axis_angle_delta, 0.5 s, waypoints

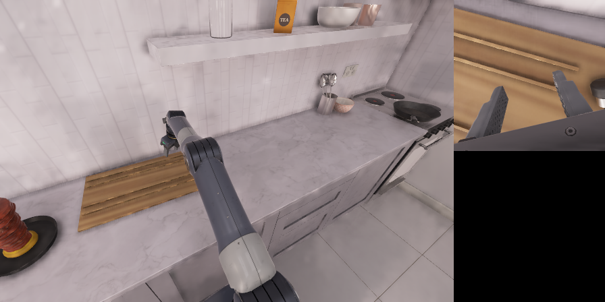R 804 24 98, 32 19 -93, 49 -87 -1, 56. Base. Camera 18 113 701, 69 -36 -63, -46 -89 0

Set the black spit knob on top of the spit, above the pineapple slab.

position: 0.0 -0.1 0.0; rotation: -0.99 0.10 -0.13 0.1
base: 0.2 -9.2 0.0
